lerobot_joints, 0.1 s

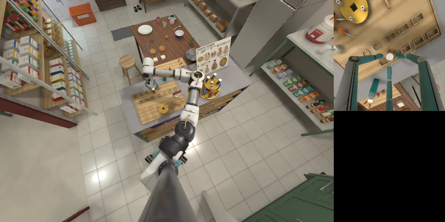R joints 80 70 -80 105 86 -91 33, 535 -440 114, -1 0 -100, 100 2 -1, 43, tips 0 -28 200, 24 14 200, -24 14 199. Torso joints 402. Base. Head -50 68. Camera 27 -54 1041, 24 -28 -93, -76 -65 0
{"j1.pos": 79.7, "j2.pos": 69.9, "j3.pos": -79.6, "j4.pos": 104.7, "j5.pos": 86.0, "j6.pos": -91.4, "j7.pos": 33.3, "grip.pos": 25, "thumb_x.pos": 0.0, "thumb_y.pos": -28.1, "thumb_z.pos": 199.9, "index_x.pos": 23.8, "index_y.pos": 13.8, "index_z.pos": 199.9, "middle_x.pos": -24.4, "middle_y.pos": 14.3, "middle_z.pos": 199.3, "t1.pos": 401.8, "forward.pos": 0.0, "left.pos": 0.0, "turn_left.pos": 0.0, "pan.pos": -49.6, "tilt.pos": 67.9}

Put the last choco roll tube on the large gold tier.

{"j1.pos": 79.2, "j2.pos": 69.7, "j3.pos": -79.7, "j4.pos": 104.8, "j5.pos": 85.5, "j6.pos": -90.5, "j7.pos": 33.5, "grip.pos": 25, "thumb_x.pos": 0.0, "thumb_y.pos": -28.3, "thumb_z.pos": 199.9, "index_x.pos": 24.1, "index_y.pos": 13.9, "index_z.pos": 200.0, "middle_x.pos": -24.1, "middle_y.pos": 14.0, "middle_z.pos": 200.0, "t1.pos": 401.8, "forward.pos": 0.0, "left.pos": 0.1, "turn_left.pos": 0.0, "pan.pos": -49.5, "tilt.pos": 67.9}
